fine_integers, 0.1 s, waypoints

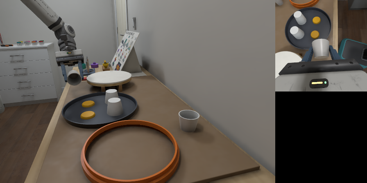R 478 230 106, 28 -55 -79, -91 -41 -3, 55. Camera 787 -482 316, -5 93 -36, 100 4 -3
47790,22958,10608,22629,-14763,7968,5464

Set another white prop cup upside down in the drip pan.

49365,20316,11935,21670,-18209,5331,5273
